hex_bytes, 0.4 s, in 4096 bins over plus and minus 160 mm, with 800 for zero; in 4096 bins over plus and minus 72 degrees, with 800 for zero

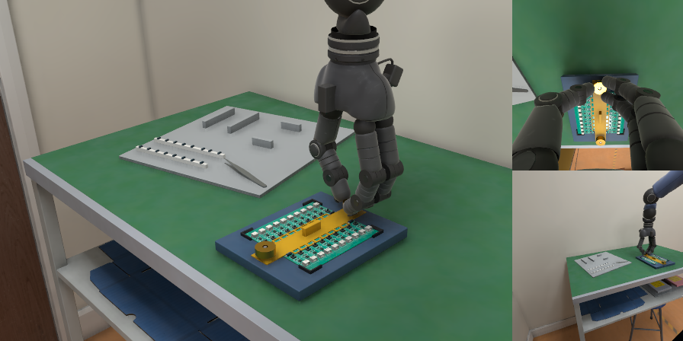R 103 364 717, -1 100 0, 58 0 -81, 11, tips 0 -17 176, 15 16 178, -15 17 178. Camera 1189, -2 41 91, 100 5 0

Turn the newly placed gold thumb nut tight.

82680980280880FCF8FFF800800800800800800800800800
